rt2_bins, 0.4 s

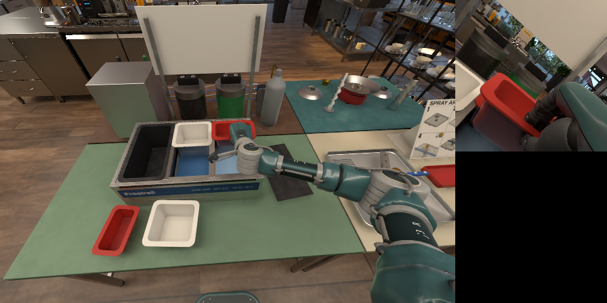R 632 -45 247, 54 2 -84, 84 10 54, 0, tips 16 38 123, 22 53 125, 4 53 124, -12 52 121, -28 55 109. Base. Head -2 49. Camera 132 -6 742, 66 -2 -75, -3 -100 0

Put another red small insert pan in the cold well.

0 126 128 93 125 134 130 253 128 128 128 128 128 128 128 128 128 128 128 128 128 128 128 128 128 128 128 128
